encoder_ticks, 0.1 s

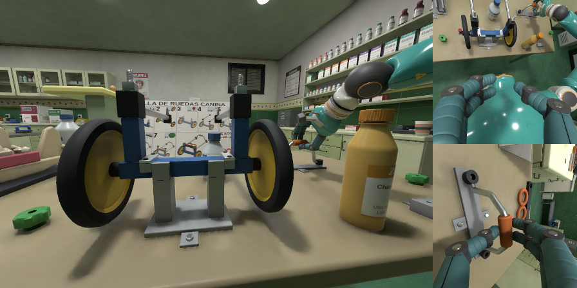R joints 92 84 -87 100 -124 39 -120, 648 -367 1008, 76 0 -65, 65 -1 76, 15, tips 0 -15 145, 12 17 146, -12 17 146. L joints 134 65 -29 121 -45 101 13, 182 81 1334, 33 -39 -86, -22 -92 33, 26, tips 0 22 145, 12 -21 146, -12 -21 146. Torso joints 467. Base. Head -8 9. Camera 199 -13 1075, 98 -14 -15, -14 -99 0
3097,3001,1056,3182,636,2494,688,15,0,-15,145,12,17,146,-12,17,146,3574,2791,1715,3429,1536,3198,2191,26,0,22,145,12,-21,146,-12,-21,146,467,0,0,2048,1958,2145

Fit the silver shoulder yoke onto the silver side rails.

3114,3007,1061,3184,664,2509,667,1,0,5,135,12,-1,139,-12,2,140,3574,2791,1715,3429,1536,3198,2191,27,0,23,145,12,-21,146,-12,-21,146,467,0,0,2048,1958,2145
